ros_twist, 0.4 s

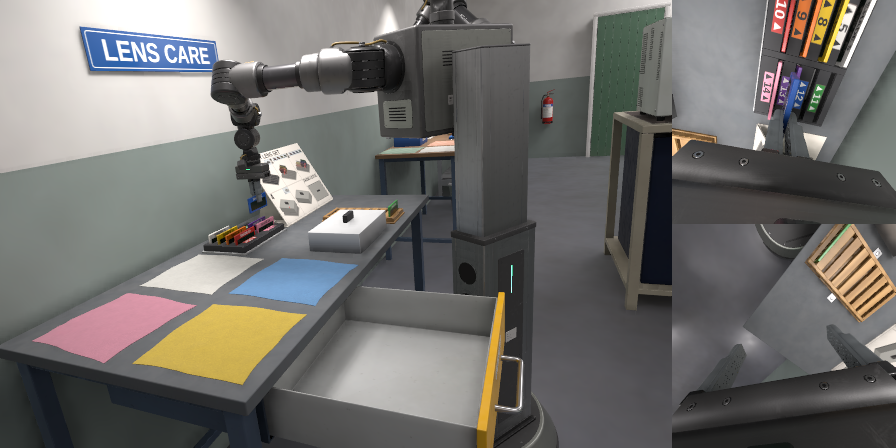R 463 -172 1125, 0 -1 -100, 1 100 -1, 110. L 544 418 976, -1 -1 -100, 82 58 -1, 5. Base. Camera -895 945 1288, 83 -48 -28, -52 -85 -10

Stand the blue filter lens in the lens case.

right_twist: {linear: {x: 0.000, y: 0.000, z: 0.000}, angular: {x: 0.00, y: 0.00, z: 0.00}}
right_gripper: {position: 0.110}
left_twist: {linear: {x: 0.070, y: 0.063, z: -0.097}, angular: {x: 0.00, y: 0.00, z: 0.00}}
left_gripper: {position: 0.000}
cmd_vel: {linear: {x: 0.000, y: 0.000}, angular: {z: 0.000}}
